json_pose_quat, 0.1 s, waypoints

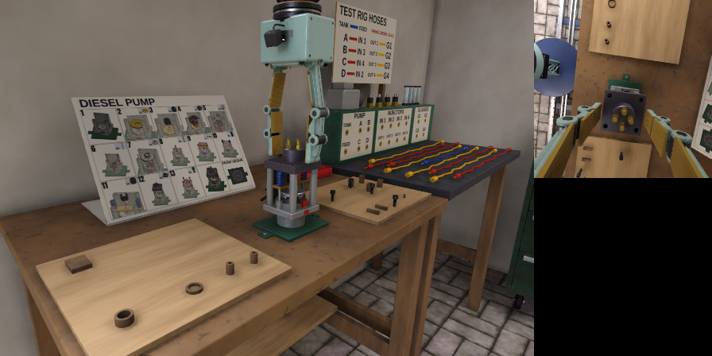R 607 -67 164, 0 0 -100, 100 3 0, 88. Camera 141 435 283, 71 -65 -26, -68 -74 1
{"arm": {"position": [0.607, -0.067, 0.164], "rotation": [0.002, 0.697, 0.717, -0.001], "gripper": 0.088}}

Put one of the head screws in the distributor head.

{"arm": {"position": [0.607, -0.073, 0.200], "rotation": [-0.002, 0.697, 0.717, 0.001]}}
